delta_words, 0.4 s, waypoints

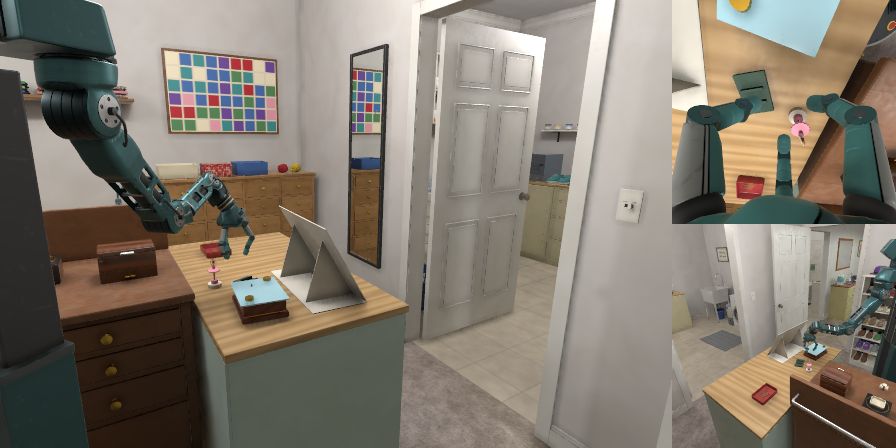R -346 400 1284, 0 100 0, -98 0 -21, 61, tips 0 -39 152, 34 19 152, -33 19 153. Base. Camera 545, 0 23 97, 100 -1 0

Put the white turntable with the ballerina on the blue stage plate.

R left 53 away 25 ccw 24 close 1t500500500i500500500m501500500 B500500500
